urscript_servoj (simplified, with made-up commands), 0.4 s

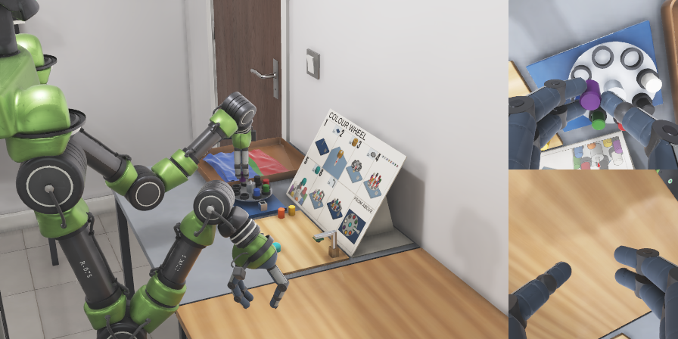R joints 12 8 142 -17 -108 -162, 446 -324 142, 9 1 -100, -77 64 -7, 40, tips 0 -29 145, 12 27 146, -12 28 147. L joints 8 36 89 -34 -99 -136, 659 364 111, 0 1 -100, 41 91 1, 11, tips 0 14 146, 12 -14 147, -12 -13 147. Torso joints 507. Base. Camera 15 -1468 972, 32 86 -40, 93 -36 -2
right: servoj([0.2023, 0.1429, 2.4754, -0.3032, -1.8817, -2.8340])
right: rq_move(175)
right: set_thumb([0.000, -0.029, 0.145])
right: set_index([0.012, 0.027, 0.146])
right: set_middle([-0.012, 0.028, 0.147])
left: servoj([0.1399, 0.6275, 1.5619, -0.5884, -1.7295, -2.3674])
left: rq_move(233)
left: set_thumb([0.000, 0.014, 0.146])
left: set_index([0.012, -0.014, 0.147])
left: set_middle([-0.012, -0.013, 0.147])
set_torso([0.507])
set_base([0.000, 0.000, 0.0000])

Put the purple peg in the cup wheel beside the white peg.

right: set_middle([-0.012, 0.027, 0.147])
left: servoj([0.2388, 0.6193, 1.5001, -0.5421, -1.6332, -2.3914])
left: rq_move(255)
left: set_thumb([0.000, 0.008, 0.144])
left: set_index([0.012, -0.010, 0.145])
left: set_middle([-0.012, -0.009, 0.146])
